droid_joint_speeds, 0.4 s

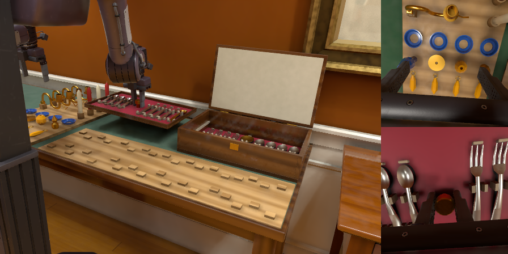R joints 14 -2 -29 77 -17 -84 45, 492 -14 107, 12 0 -99, 0 -100 0, 27. L joints -27 -4 18 131 37 -97 -53, 295 363 205, 14 5 -99, 3 -100 -5, 110. Torso joints 918. Base. Camera -552 -771 495, 84 41 -36, 45 -89 5

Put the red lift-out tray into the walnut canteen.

[-0.03, -0.04, 0.07, 0.20, -0.03, -0.20, -0.03, 1.00, 0.00, 0.00, 0.00, 0.00, 0.00, 0.00, 0.00, 0.00, 0.000, 0.000, 0.000, 0.000]
